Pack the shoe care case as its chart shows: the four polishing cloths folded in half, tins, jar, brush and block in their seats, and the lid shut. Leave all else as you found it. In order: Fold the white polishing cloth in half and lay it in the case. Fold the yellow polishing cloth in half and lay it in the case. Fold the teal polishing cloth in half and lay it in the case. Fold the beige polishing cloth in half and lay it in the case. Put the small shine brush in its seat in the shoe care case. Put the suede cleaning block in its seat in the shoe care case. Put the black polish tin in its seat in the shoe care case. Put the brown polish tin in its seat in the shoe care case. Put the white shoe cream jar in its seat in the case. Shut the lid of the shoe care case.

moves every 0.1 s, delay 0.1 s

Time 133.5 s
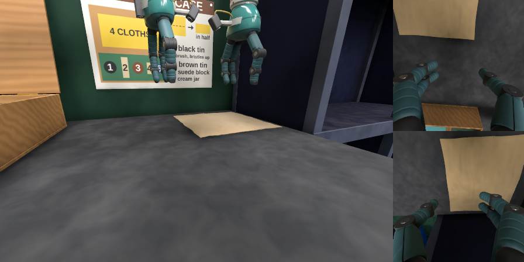C517 R528498358505600503463499593078t500452646i512547646m488547647e579441303 L484498340504600503537501407077t500548646i512453647m488454647e414450305 E500517

R503515523 L504515521
R504515523 L504515521500500500500
R506515523 L505514522
R507515522e484511506 L507515522
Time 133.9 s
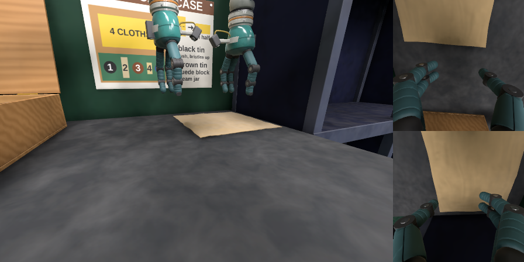C517 R529505368504600503463499593078t500452646i512547646m488547647e573447307 L486505350505600502538500407077t500548646i512453647m488454647e420454307 E500517

R509515522e484511505 L509515522
R510516522e482512505 L510515521
R511517520e483515504 L511517519
R511516516 L511518516
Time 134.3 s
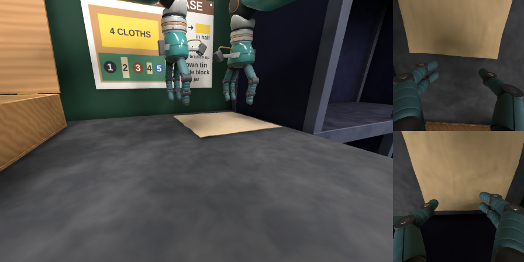C517 R534512378504600503463499593078t500452646i512547646m488547647e565452309 L491512359505600502538500407077t500548646i512453647m488454647e429458310 E500517

R511518512 L511518512
R510519509 L510518508
R508516507 L509515506
R505511505 L506512504
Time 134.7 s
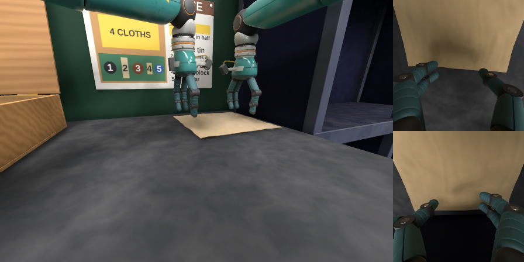C517 R538520383504600503463499593078t500452646i512547646m488547647e560460310 L495520364505600502538500407077t500548646i512453647m488454647e437463311 E500517

R503506502 L503506502
hold
hold
L500500500
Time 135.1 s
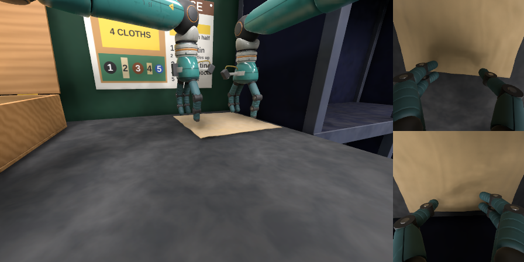C517 R539522383504600503463498593078t500452646i512547646m488547647e559462310 L497522365505600503538501407077t500548646i512453647m488454647e440464311 E500517

hold
hold
L501500500
R501500500
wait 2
R500500500
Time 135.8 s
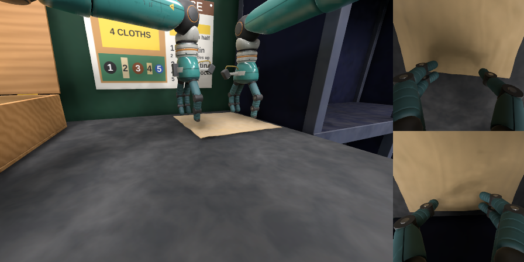C517 R540522384504600503463498593078t500452646i512547646m488547647e559462310 L497522365505600503538501407077t500548646i512453647m488454647e440464311 E500517

hold
R501501501 L501501500
R502503501499499501500 L502504500
R502506501 L503507500499499501500
R502507501499499501500 L503507501
R503506502 L503506501499499501500
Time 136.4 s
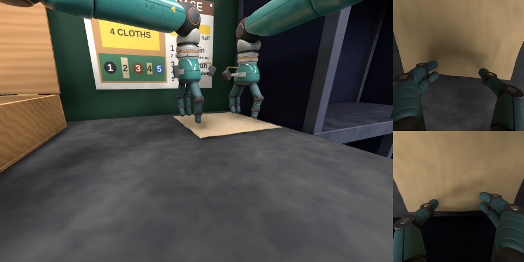C517 R540523384503600503462499593078t500452646i512547646m488547647e558463310 L498524365504600502538500408077t500548646i512453647m488454647e441465311 E500517

R504505502500499501500 L503506500
R502504501 L502505500500500501500
hold
hold
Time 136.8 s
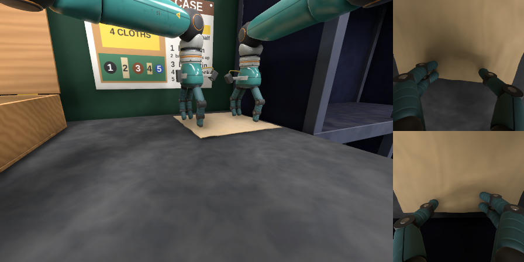C517 R542526385502600502461499592078t500452646i512547646m488547647e557465310 L499526365503600501539500408077t500548646i512453647m488454647e444466311 E500517

hold
R501501500 L500501500
R501503500 L500503500
R500505500 L500504500
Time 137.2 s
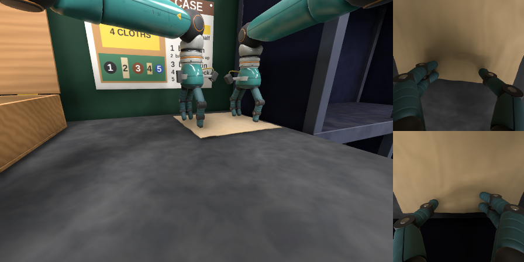C517 R542526385502600502461499592078t500452646i512547646m488547647e557465310 L499527365503600502539500408077t500548646i512453647m488454647e444466311 E500517

R500506500 L500505500
R500507500m500500499 L500505500
L500506500
Rt500499500 L500506501m500499500
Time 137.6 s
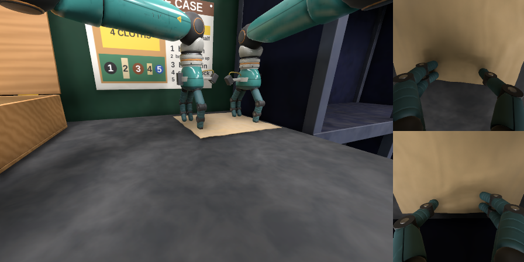C517 R542526385502600502461499592078t500452646i512547646m488547647e556466311 L499528365503600502539501408077t500548646i512453647m488453647e444467311 E500517

R499506501i500500501
L500506500
hold
Rt500499500i500500501
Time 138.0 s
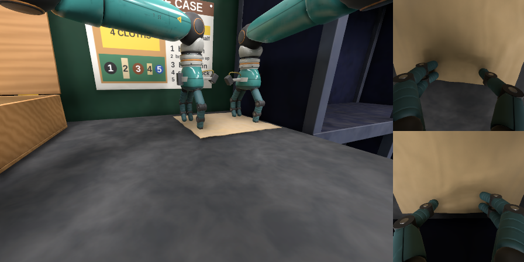C517 R542526385502600502461499592078t500452645i512547646m488547646e556466311 L499528365502600502539501408077t500548646i512453647m488453646e444467311 E500517

R500507500
hold
R500507500499500500500
hold
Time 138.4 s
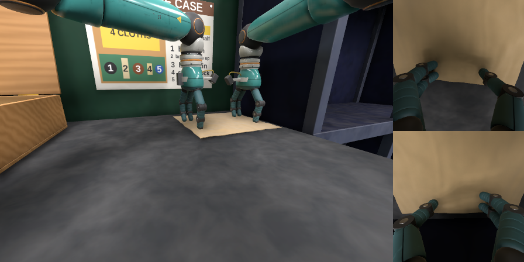C517 R542526385502600503461498592078t500452645i512547647m488547646e557466311 L499528365503600502539501408077t500548646i512453647m488453646e444467311 E500517

Lt500501500m500499501
hold
Rt500505500i500495500m500494500 Lt500496500i500504500m500505501
hold
Lt500496500i500504500m500505500
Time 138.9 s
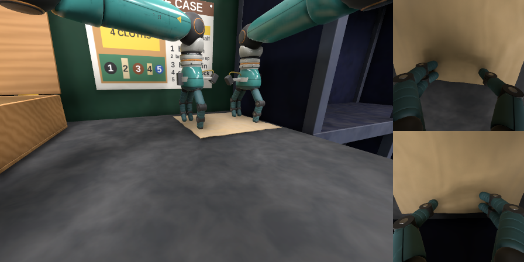C517 R542526385502600503461498592077t500452645i512546647m488546646e556466311 L499528365502600502539501408077t500548645i512454647m488453646e444467311 E500517

Rt500505500m500495500 Lt500495500i500505500
Rt500501500m500495500 Li500505500
Ri500499500m500495500 Lt500499500i500505500m500501500
R500506500m500495500 Li500505499
Rt500501500m500495500
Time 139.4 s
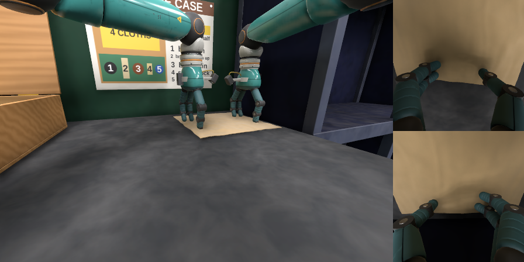C517 R542526385502600503461498592073t500452645i512546646m488538646e556466311 L499528365502600502539501408074t500547645i512459647m488454646e444467311 E500517

Rm500495500 Li500505500
R500507500 Li500505500
Li500505500
Rm500495500 Li500505500
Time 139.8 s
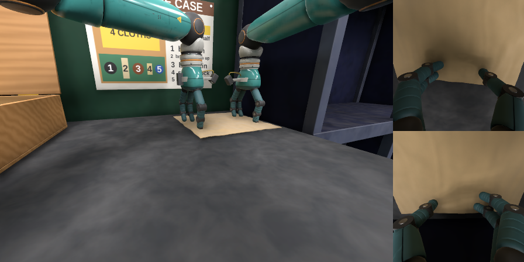C517 R542526385502600503461498592073t500451645i512546646m488537646e556466311 L499528365503600502539501408071t500547645i512465646m488453646e444467311 E500517

Li500505500
Li500505500
Rt500509501i500494501 Li500505500
Rt500523498i500484499m500485497 Li500505500
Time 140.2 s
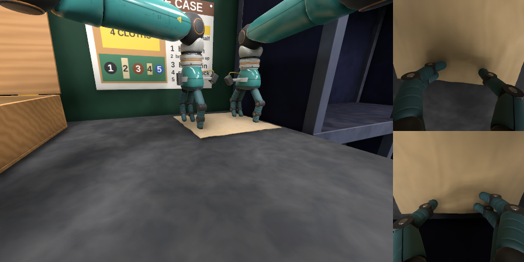C517 R542526385502600503461498592073t500451645i512546646m488537646e555466311 L499528365503600502539501408068t500547645i512470646m488453646e444467311 E500517

Rt500536494i500474497m500476495 L500506501i500505500
R500506500t500538491i500470495m500475493 Li500505500
Rt500532489i500470493m500478493
R501506500t500520492i500473493m500480495 Lt500499500i500505500
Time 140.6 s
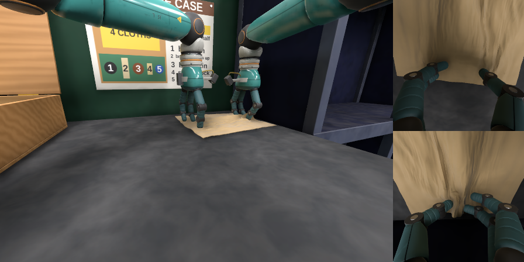C517 R541527385502600502461498592016t500486639i512526644m488513641e555466311 L499528366503600502539501408067t500548645i512473647m488454646e444467311 E500517

Rt500513496i500480495m500484497 Li500505500
R501503500t500511497i500486497m500485497
R501505500t500513495i500485496m500484495 Lt500492500i500505499m500506501
Rt500515493i500484495m500483493 Lt500478498i500515496m500516499
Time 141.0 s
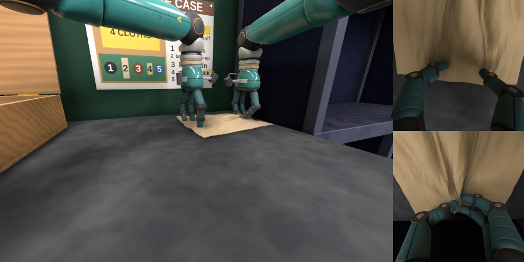C517 R541527385502600503461498592000t500492639i512512642m488506642e555467311 L499528366503600502539501408067t500548645i512474647m488455646e444467311 E500517

Rt500516492i500484494m500482492 Lt500466494i500523492m500526497
R502507499t500517491i500483494 Lt500464491i500524491m500531495
Rt500518491m500481492 Lt500472490i500521492m500532493
Rm500481491 Lt500482493i500517495m500528493
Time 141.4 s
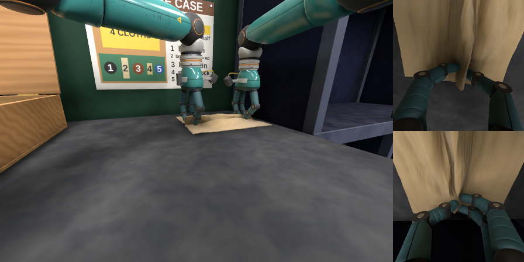C517 R541527385502600503461498592000t500492640i512511643m488505643e555467311 L499528366502600503539502408011t500514639i512497639m488474644e444467311 E500517

R502507499i500483493 Lt500487496i500515497m500520495
R502507499t500519489i500482492m500480490 L500503500t500486495i500517495
L500503500t500484493i500519493m500507499
Lt500483492i500521491m500507499
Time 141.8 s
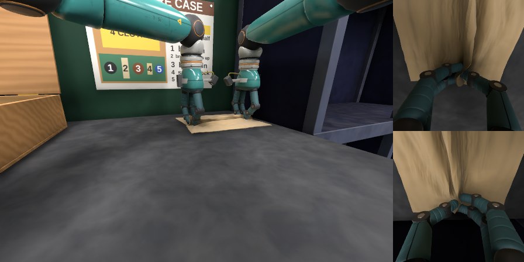C517 R541527385502600503461498592000t500492641i512511644m488505644e555467311 L499529366503600502539501408000t500510640i512500642m488496639e444468311 E500517

Lt500482491m500507498
Lt500481490i500522489m500508497
Lt500480489i500522489
Lt500479489m500508497
R502506499
R502501498 L501500499499500501500
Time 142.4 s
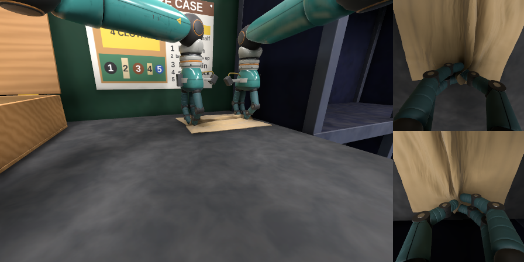C517 R541527385502600503461498592000t500492641i512511644m488505644e555467311 L499528366503600502539501408000t500511642i512502644m488498641e444468311 E500517

R502495498 L500494499t500478488i500522488m500508496
R501487497499500500500t500520489 L499485499
R499479496499500500500i500483492 L498477498t500477487m500509496
R498476495m500479489 L497475497500500501500i500522487
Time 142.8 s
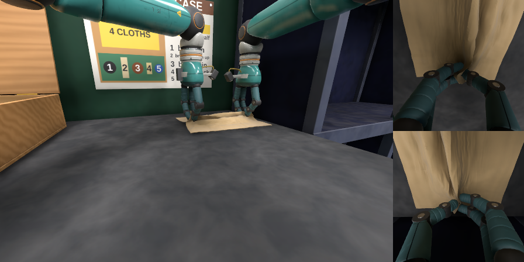C517 R541523384502600501461500592000t500491641i512510644m488505645e557464310 L498524365502600501539500408000t500511642i512502645m488498641e444466311 E500517

R497475494499501500500t500521488i500482492 L496475497m500509495
R495475492 L494475494499501501500
R493475489499501501500 L492475492499502501500m500509495
R491477487499502501500t500522488i500482491 L490476490
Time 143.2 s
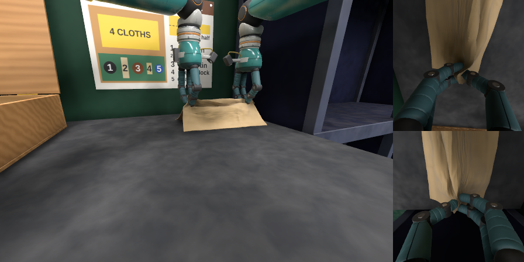C517 R539512381502600500462500592000t500491641i512509644m488505645e561458310 L496513363501600501538500408000t500511642i512502645m488499641e442460310 E500517

R490477486 L489476488500502500500
R489478484499501501500 L487477486499502500500
R489479483499502501500t500522487m500478488e512483494 L487479486499501501500
R489482483 L488482486499501501500
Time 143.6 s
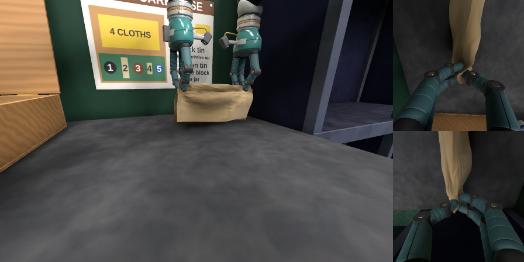C517 R535502374501600499464501593000t500491642i512509644m488505645e567451308 L491502357500600500536500407000t500511642i512502645m488499641e434454310 E500517

R490484482499502501500 L488484486499502501500
R490485482499503501500 L489485485500503500500
R491486481500503500500 L490487484500503500500
R491487479500503500500 L489487484499503500500
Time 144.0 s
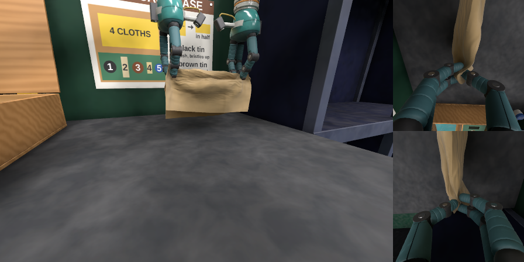C517 R530494366500600499467501595000t500491642i512509644m488505645e572445306 L486495351500600500532500405000t500511642i512502645m488499641e426450308 E500517

R491488478500504500500 L489487483499504500500
R491488477499504500500 L490488482500504500500
R491488476499503500500e508488494 L490489481500503500500
R491489475500503500500 L490490480499503500500
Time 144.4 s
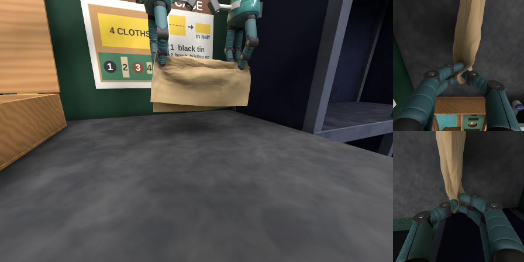C517 R526489356500600499473501596000t500491642i512509644m488505645e577440304 L481489343500600500527500404000t500511642i512502645m488499641e419448306 E500517

R491490474500503500500 L490491480499504500500
R492492474499503501500 L490492480500504501500
R492492474499504501500 L490492479500503501500e483490490
R492494474500504500500 L491494480500503500500e484484488
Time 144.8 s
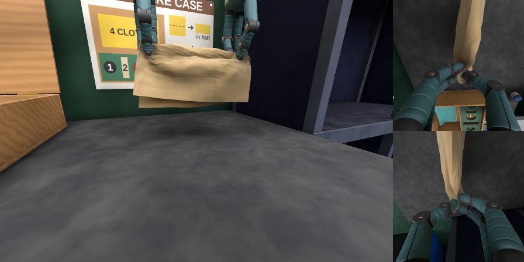C517 R522485344500600499477501597000t500491642i512509644m488505645e581436301 L477485334499600500522500402000t500511642i512502645m488499641e412446303 E500517

R491495473500504500500 L490495480499504500500
R491496474499503500500 L490496480499504500500
R492497475499503500500 L491497480500503500500
R492498475500504500500e502491495 L491498480500504500500
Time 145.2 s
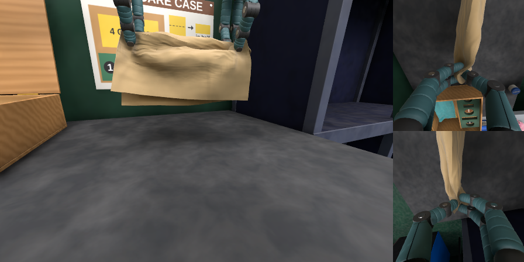C517 R518483333500600499483501598000t500491642i512509644m488505645e583434299 L472483325499600500517500401000t500511642i512502645m488499641e405441298 E500517

R492498474500504500500 L491498480499504500500
R492498474499504500500 L491498480499504500500
R492498474499504500500 L491498481500504500500t500477487
R492499475500504500500 L492499480500504500500
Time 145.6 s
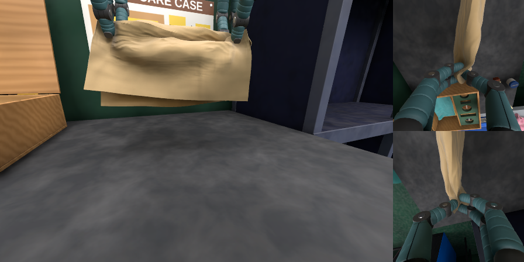C517 R515482321500600499489501599000t500491642i512509644m488505645e584430297 L468482316499600500511500401000t500510642i512502645m488499641e399441295 E500517

R492499474500504500500 L492499480500504500500
R492498473499504500500 L492499480499504500500m500510495e489496490
R493499474499504500500 L492499480499504500500
R493500475500504501500e498492496 L492499481500504500500
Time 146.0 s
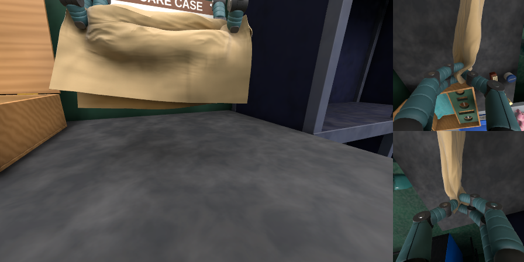C517 R511482309500600499495501600000t500491642i512509644m488505645e584428296 L464482308499600500505500400000t500510642i512502645m488498641e394440290 E500517

R493499477500503501500e497491496 L493500483500503500500
R495499481500503500500e497493497 L495500486500502500500
R497500487 L497500490500502500500
R499500493499501500500 L498500495
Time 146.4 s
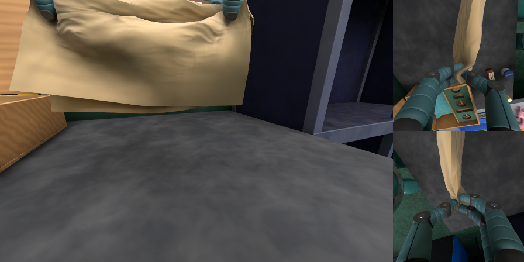C517 R508481300500600500500500600000t500491642i512509644m488505645e583424294 L462482301500600500500500400000t500510642i512502645m488498641e390439287 E500517

hold
L500500500
hold
hold
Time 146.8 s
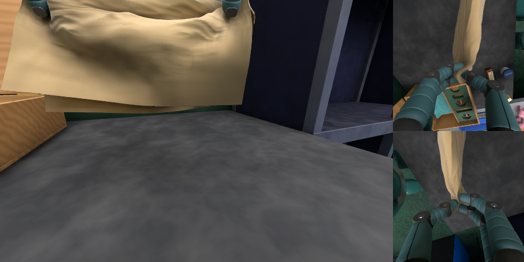C517 R508481299500600499500501600000t500491642i512509644m488505645e583424294 L461482300500600500500500400000t500510642i512502645m488498641e389439286 E500517

B500502502
B498506507
B497512514
R498500499 B496518520
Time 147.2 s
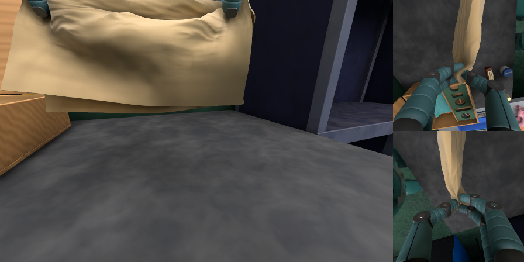C517 R508481299500600499500501600000t500491642i512509644m488505645e583424294 L461482300499600500500500400000t500510642i512502645m488498641e390439287 E500517

B495523525
B493527528
B492530532
B492532535
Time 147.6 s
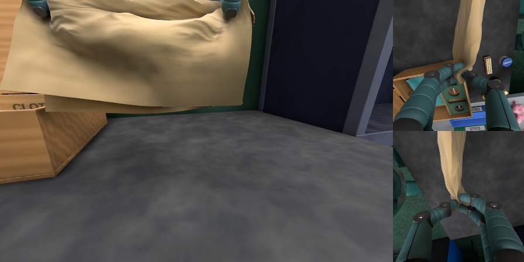C517 R508482299500600499500501600000t500491642i512509644m488505645e585424294 L461482300499600500500500400000t500510642i512502645m488498641e391439288 E500517

B492534538
B491535538
B491535538
B491534538
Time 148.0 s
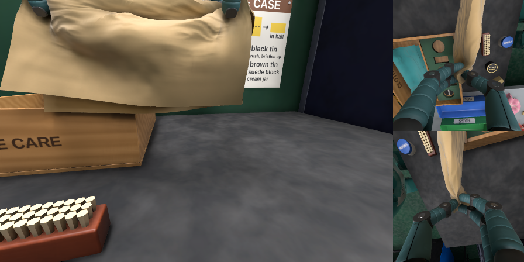C517 R508482299500600499500501600000t500491642i512509644m488505645e586424293 L461482300500600500500500400000t500510642i512502645m488499641e392439288 E500517

B492532536
B493530533
B493526529
B494523525
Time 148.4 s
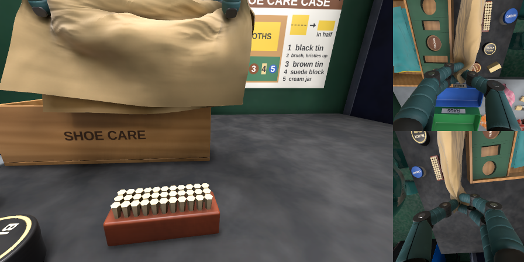C517 R508481299500600499500501600000t500491642i512509644m488505645e585424294 L461482300500600500500500400000t500510642i512502645m488499641e391439288 E500517

B496519521
B497514516
B498508509
B499503503
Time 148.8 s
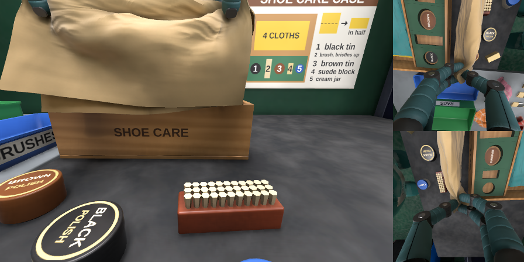C517 R508481299500600499501501600000t500491642i512509644m488505645e583424294 L461482300500600500500500400000t500510642i512502645m488499641e390439286 E500517

Ri500482491
hold
hold
hold
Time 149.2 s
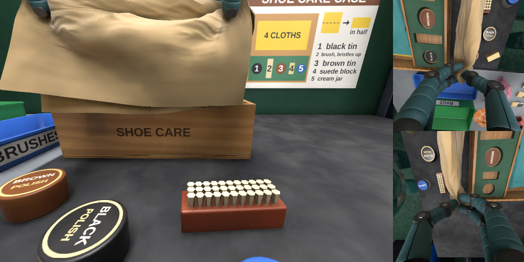C517 R508481299500600499500501600000t500491642i512509644m488505645e582424294 L461482300500600500500500400000t500510642i512502645m488499641e389439286 E500517

hold
hold
hold
hold
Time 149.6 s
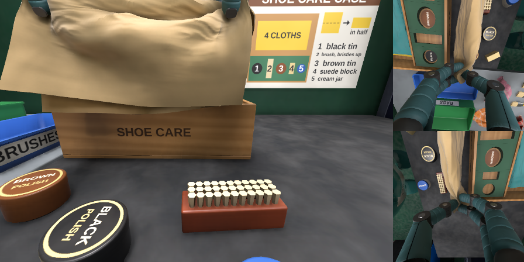C517 R508481299500600499500501600000t500491642i512509644m488505645e582424294 L461482300500600500500500400000t500510642i512502645m488499641e389439286 E500517

hold
hold
hold
R500500501
R500502504 L500502504
